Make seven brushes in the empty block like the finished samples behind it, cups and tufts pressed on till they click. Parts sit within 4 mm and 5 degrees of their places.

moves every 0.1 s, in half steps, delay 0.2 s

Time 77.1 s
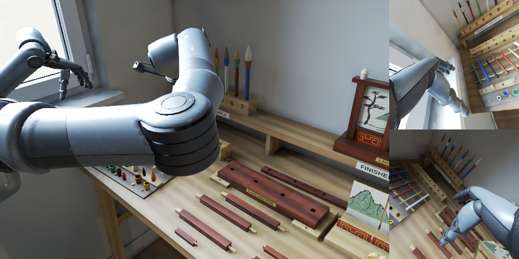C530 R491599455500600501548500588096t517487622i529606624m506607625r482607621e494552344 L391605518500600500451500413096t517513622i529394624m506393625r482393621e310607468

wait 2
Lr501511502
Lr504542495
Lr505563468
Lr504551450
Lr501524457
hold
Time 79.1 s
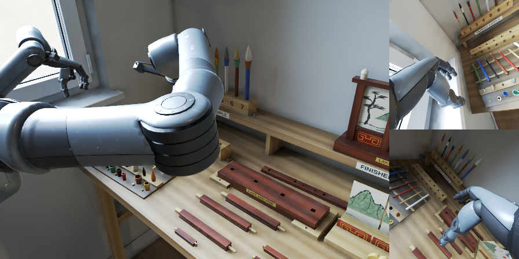C530 R491599455500600500548500588096t517487622i529606624m506607625r482607621e494552344 L391604518500600500451500413052t517489624i527421625m506420625r487460567e310607469

Lt500491500i499506500m500511500 B471501467
R497494486 L498494487t500490500i499506500m500505500 B459502453
Lt500494499i500503499 B449503443
L499494491t501484496i499512497m500509497r500500498 B442503438
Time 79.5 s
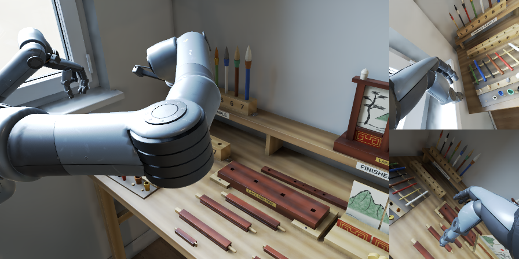C530 R492600440500600500554501584096t517487622i529606623m506607625r482607621e485551324 L396605510500600500446500416027t517478624i525433625m506435625r487460567e313607464

Lt500498500i500502500m500502500r500500499 B438504435
R497498502 L497500502t500500501i500499500 B437504434
Lt501488497i500505499m500505498r500500499 B440504436
Lt500500501i500498500m500499500r500500501 B445503443
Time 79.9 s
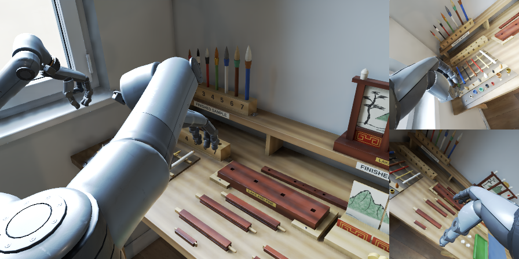C530 R489599392500600501569500572096t517487622i529606623m506607625r482607621e458551279 L408604478500600500430500428012t517468623i525440624m506439624r487460566e317607451

Li500497501 B453502451
L500504506 B464502463
R502502510 B476501474
B489501489
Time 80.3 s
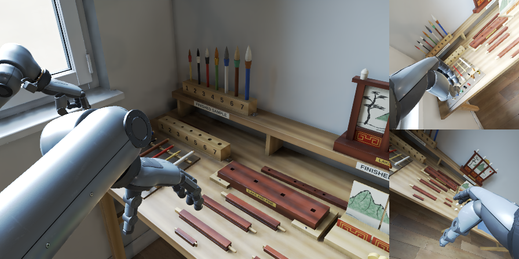C530 R477599351500600501580499560096t517487622i529606623m506607625r482607621e431551248 L412603450500600501419501441013t517467624i525438624m506438624r487460567e319607440

R505504509 L504504508 B497500499
hold
B499500498
B497500495
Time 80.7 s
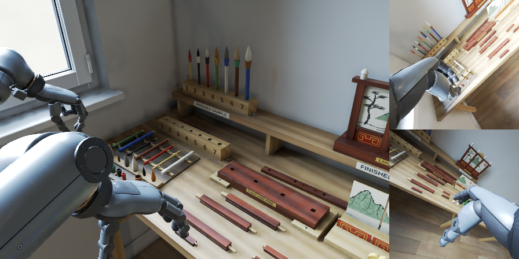C530 R474599345500600501582500557096t517487622i529606623m506607625r482607621e428552245 L412604446500600500418500443015t517469624i525437625m506438624r487460567e318607438

B495500493
B495500493
L500500500 B494500493
B494501492
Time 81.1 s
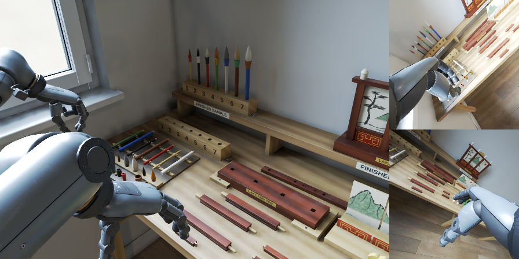C530 R473599343500600501583500556096t517487622i529606623m506607625r482607621e425552243 L412604444500600500417500444015t517469624i525437625m506438624r487460567e318607437

B493501492
B492501492
B491501492
B491501491
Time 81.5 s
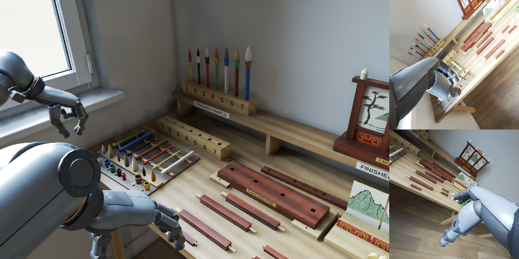C530 R472599338500600500584500554096t517487622i529606623m506607625r482607621e421552239 L413604441500600500416500446015t517469624i525437625m506438624r487460567e318607436

B491501490
B490501490
B490501490
B489501490
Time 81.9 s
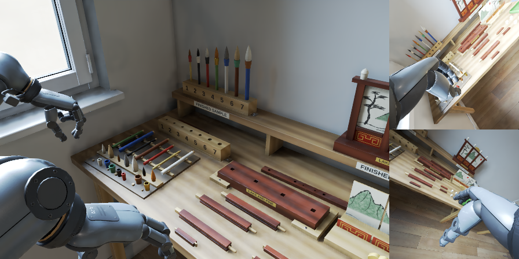C530 R469599331500600501586500552096t517487622i529606623m506607625r482607621e415552233 L413604436500600500414500449015t517469624i525437625m506438624r487460567e318607434

B489501489
B489501489
B490501490
B490501490
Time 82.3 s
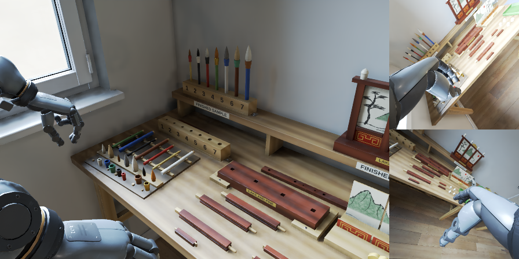C530 R465599323500600501587500549096t517487622i529606623m506607625r482607621e407552228 L413604430500600500412500452015t517469624i525437625m506438624r487460567e318607431

B490501489
B489501489
B490501490
B490500491
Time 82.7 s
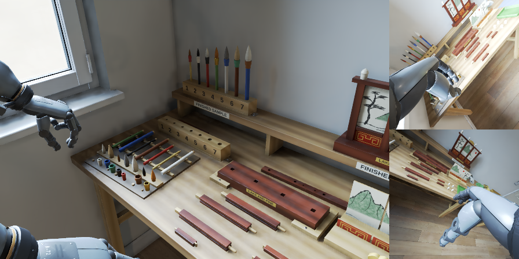C530 R461599316500600500589500546096t517487622i529606623m506607625r482607621e400552222 L413604424500600500411500455015t517469624i525437625m506438624r487460567e318607429

B491500491
B492501490
B492501491
B493501492
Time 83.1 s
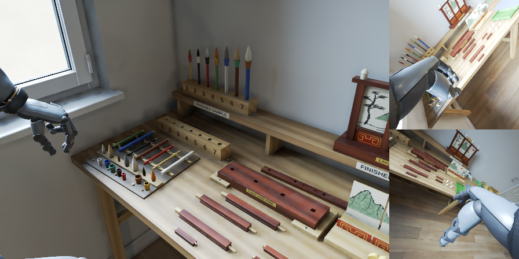C530 R457599310500600501590500543096t517487622i529606623m506607625r482607621e394552218 L412604419500600500409500457015t517469624i525437625m506438624r487460567e318607427

B494500493
B494500494
B495500494
B496500495
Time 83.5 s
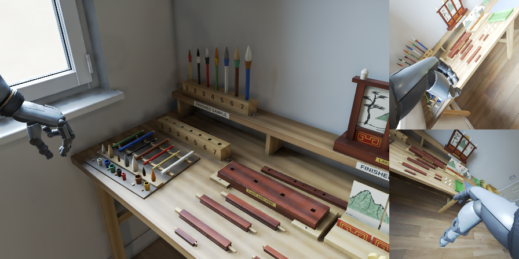C530 R454599305500600501591500541096t517487622i529606623m506607625r482607621e389552215 L411604416500600500409500460015t517469624i525437625m506438624r487460567e317607425

B497500495
hold
B499500498
hold
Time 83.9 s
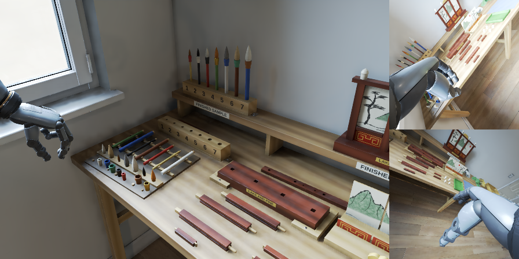C530 R452599303500600501592500540096t517487622i529606623m506607625r482607621e387552214 L411604414500600500408500461015t517469624i525437625m506438624r487460567e317607425

hold
hold
hold
hold
hold
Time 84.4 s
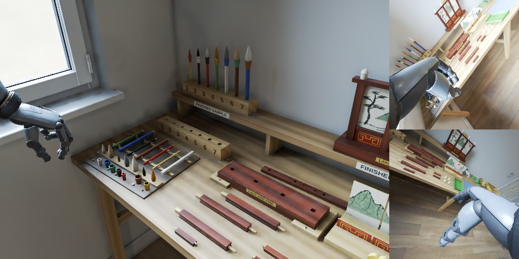C530 R452599302500600501592500540096t517487622i529606623m506607625r482607621e387552213 L411604413500600500408500461015t517469624i525437625m506438624r487460567e317607424

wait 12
B504500500
B512500499
B523500496
B534500493
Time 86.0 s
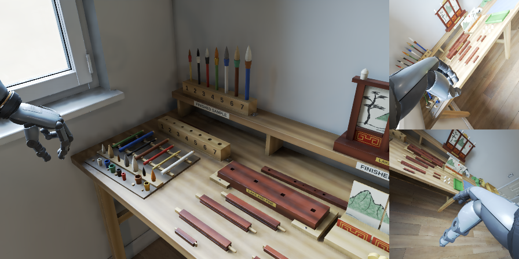C530 R453598303500600501592499540096t517487622i529606623m506607625r482607621e389552215 L412603414501600500408501461015t517469624i525437625m506438624r487460567e319607425

B544499490
B553499489
B559499490
B563499492
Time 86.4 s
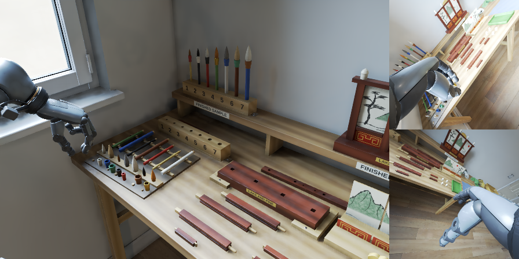C530 R470599308500600500592500538096t517487622i529606623m506607625r482607621e404552220 L431604420501600500407501462015t517469624i525437625m506438624r487460567e337607432

B565499491
B566499491
B565499492
B562499492
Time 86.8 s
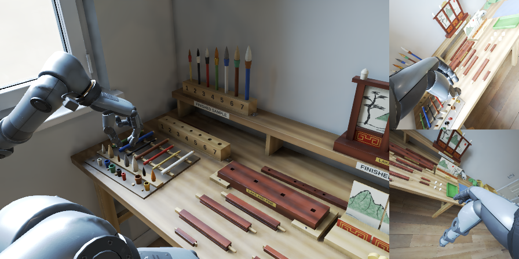C530 R496599315500600500593500536096t517487622i529606623m506607625r482607621e427552229 L460604428500600500407500464015t517469624i525437625m506438624r487460567e366607442

B557499494
B550499495
B541499496
B531499497
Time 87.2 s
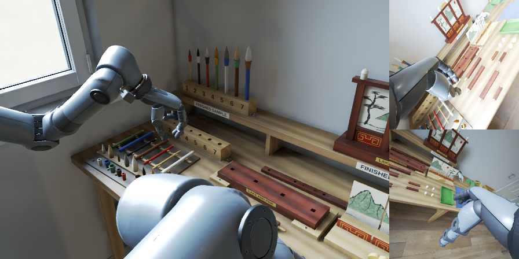C530 R520599320500600500594500534096t517487622i529606623m506607625r482607621e449552235 L486604434500600500406500467015t517469624i525437625m506437624r487460567e392607450

B520499499
B509499502
B508499507
B519500517
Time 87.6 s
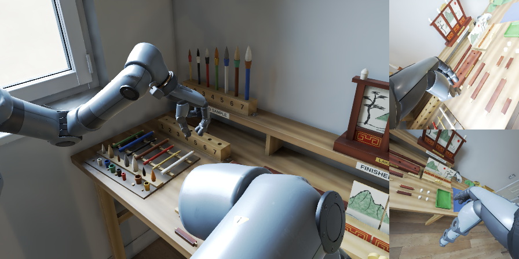C530 R529599322500600500594500533096t517487622i529606623m506607625r482607621e457552238 L496604436500600500405500467015t517469624i525437625m506437624r487460567e402607453

B535500529
R514508508 B547501539
L515512511 B553502543
R507504508 B552502543
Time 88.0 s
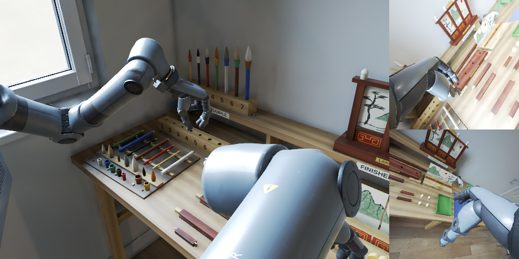C530 R541598336501600501592499540096t517487622i529606623m506607625r482607621e476552248 L500603447501600501408501461015t517469624i525437625m506437624r487460567e407607459

B545501536
R489492496 B532501525
L493492493 B516500514
R494496491 L497494491
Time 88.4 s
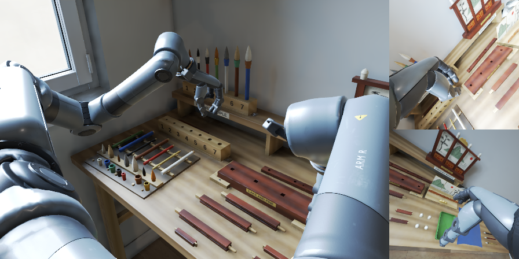C530 R560599363500600500587500549096t517487622i529606623m506607625r482607621e504552267 L507605469500600500413500451015t517469624i525437625m506437624r487460567e412607469

hold
hold
hold
hold
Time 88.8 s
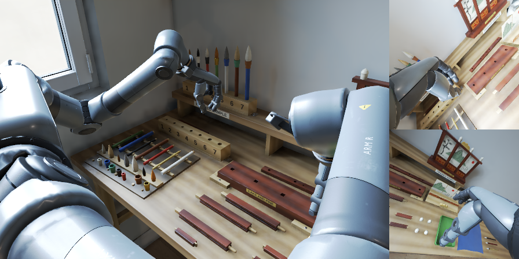C530 R560599363500600501586499550096t517487622i529606623m506607625r482607621e505552268 L506603469501600500413501451015t517469624i525437625m506437624r487460567e412607469

hold
hold
hold
R498502499 L498502499
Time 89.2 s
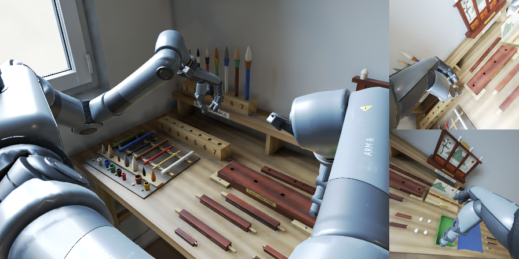C530 R560599363500600500587500550096t517487622i529606623m506607625r482607621e505552268 L507604469500600500413500451015t517469624i525437625m506437624r487460567e412607469

R500514500e500514500 L500514500e500514500
R502530501e500532500 L502530501e502530501
R500542500e500542500 L502544501e500542500
R500546500e500542500 L500546500e498544499
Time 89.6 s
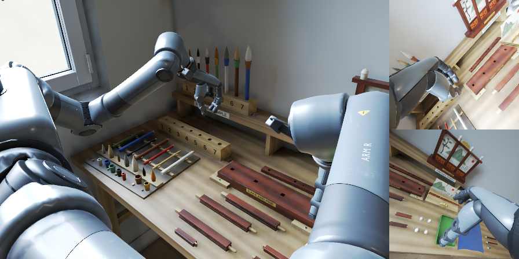C530 R560602363500600500587500550096t517487622i529606623m506607625r482607621e505555268 L507607469500600500413500451015t517469624i525437625m506437624r487460567e412610469

R500544500e500542500 L498542499e498542499
R500530500e500538500 L498530499e503536502
R500514500 L500514500e503520502
hold
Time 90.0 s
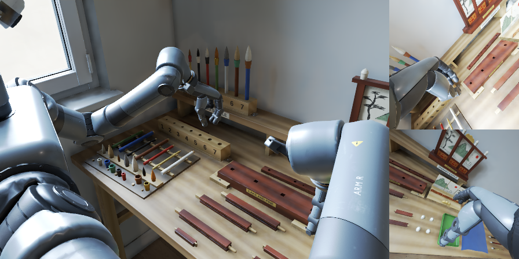C530 R560611363500600501587500550096t517487622i529606623m506607625r482607621e505564268 L507616469500600500413500451015t517469624i525437625m506437624r487460567e412619469

hold
hold
hold
hold
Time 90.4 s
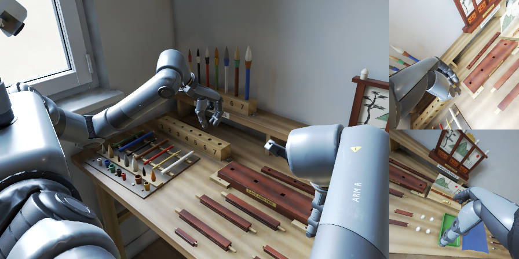C530 R560612363500600501587500550096t517487622i529606623m506607625r482607621e505565268 L507617469500600500413500451015t517469624i525437625m506437624r487460567e412620469

L502500501
L506496502504504498500
L516492501511508495500
L524488504515510491500
L533484505522514488500
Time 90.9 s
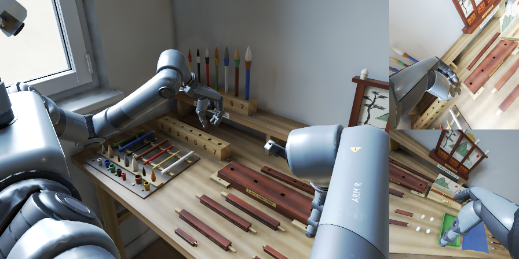C530 R560612363500600500587500550096t517487622i529606623m506607625r482607621e505565268 L509616469502600504412504453015t517469624i525437625m506437624r487460567e413619470

L540480505528520487500
L546476504533524486500e501476517
L551472502538528482500e498472521
L553466499545532482500e501472520
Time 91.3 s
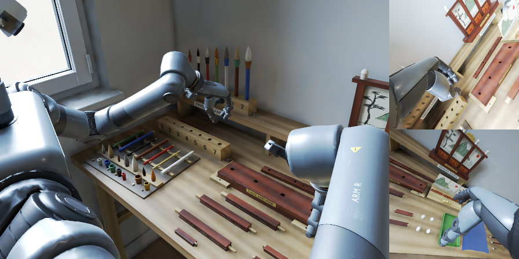C530 R560612363500600501587500550096t517487622i529606623m506607625r482607621e505564268 L518611471513597523407520469015t517469624i525437625m506437624r487460567e414615472

L557462494553536482500e501470520
L558458488558540481500e501466520
L558460481564544482500e498462521
L555462471570548484500e497460522
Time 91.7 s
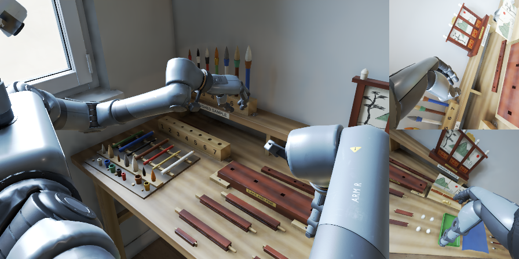C530 R560612363500600500587500550096t517487622i529606623m506607625r482607621e505565268 L531603470535579550407537505015t517469624i525437625m506437624r487460567e415608477

L549466462576552486500e496458521
L542476454581554486500e493456522
L532488444586558489500e491452521
L522506438588562493500e490450519
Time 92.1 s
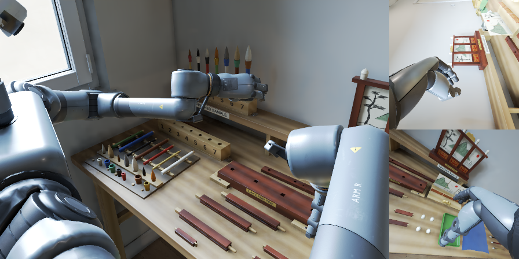C530 R560612363500600501587500550096t517487622i529606623m506607625r482607621e505564268 L542594463564539566423528558015t517469624i525437625m506437624r487460567e414599481

L511522433590564497500e491448518
L498538430591566500500e493450514
L488550430590570502500e497446512
L478562431586574504500
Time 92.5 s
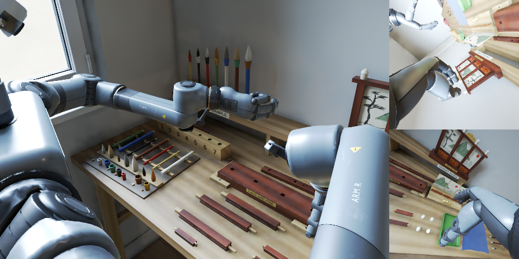C530 R560612363500600500587500550096t517487622i529606623m506607625r482607621e505565268 L545598447591499540460477589015t517469624i525437625m506437624r487460567e413588485

L467574440583574509500
L456584454582574513500e517440504
L445592478581572519500e516448501
L435600512578568527500e516446498
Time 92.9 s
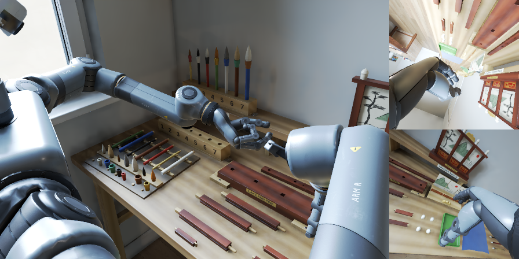C530 R560612363500600500587500550096t517487622i529606623m506607625r482607621e505564268 L538613432598496483508425565015t517469624i525437625m506437624r487460567e414576487

L425598544575564532500e514440497
L416590574571558537500
L410578597568550542500
L408558614564542544500
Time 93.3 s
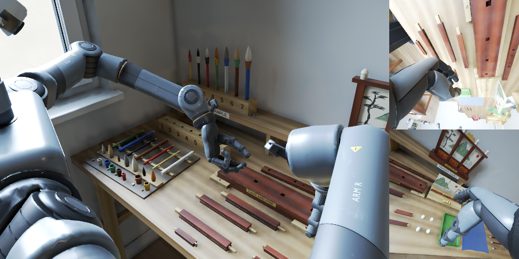C530 R560612363500600501587500550096t517487622i529606623m506607625r482607621e505564268 L521636440577536447545411504015t517469624i525437625m506437624r487460567e416565486

L408538626560534547500e505452492
L409520632555528548500e504450491
L411502628547522548500e503462492
L414488620542516545500e500468493
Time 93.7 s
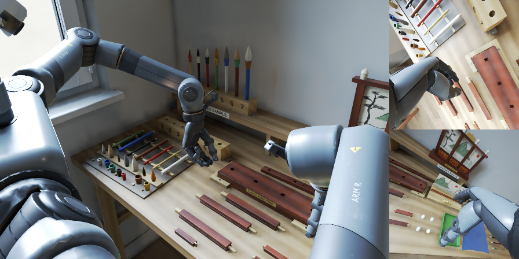C530 R560612363500600500587500550096t517487622i529606623m506607625r482607621e505565268 L499646467543579456565439455015t517469624i525437625m506437624r487460567e416555485

L421478609537510541500e500470493
L430470595532506538500e500474493
L438466579529504533500e502478494
L448468564522502529500e499482494
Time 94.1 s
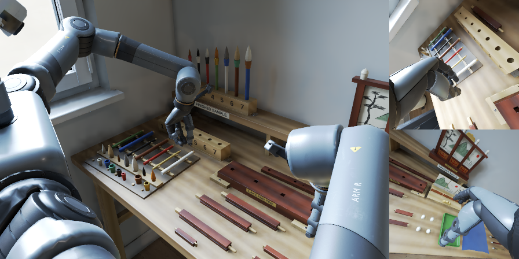C530 R560612363500600500587500550096t517487622i529606623m506607625r482607621e505564268 L481642492512597477574476437015t517469624i525437625m506437624r487460567e415549484

L460472550518498524500
L470478535513498516500
L481484521508500510500
L492494509504500505500
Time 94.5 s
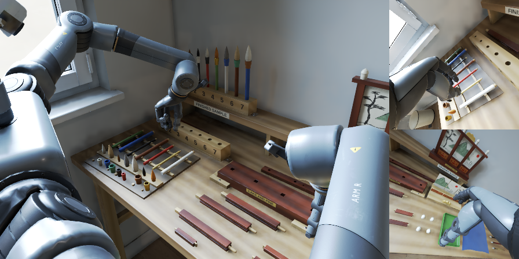C530 R560612363500600500587500550096t517487622i529606623m506607625r482607621e505564268 L471635504495599490576497435015t517469624i525437625m506437624r487460567e414546483

hold
hold
L500500500
hold
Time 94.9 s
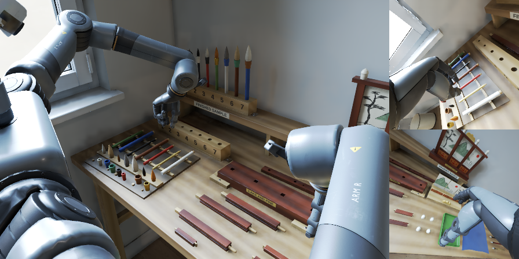C530 R560612363500600501587500550096t517487622i529606623m506607625r482607621e505564268 L470634505493599492576500435015t517469624i525437625m506437624r487460567e414546483

hold
L496500499
L492526502
L488566504
L486594503
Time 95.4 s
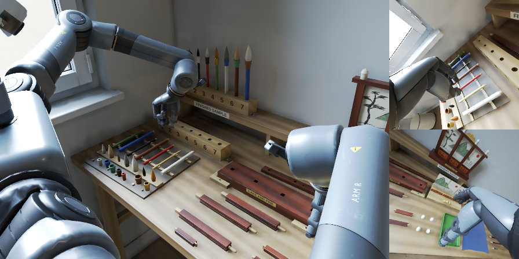C530 R560612363500600501587500550096t517487622i529606623m506607625r482607621e505564268 L469636505493599492576500435015t517469624i525437625m506437624r487460567e414546483

L488600504
L489584502
L492562502e519524500
L494536501
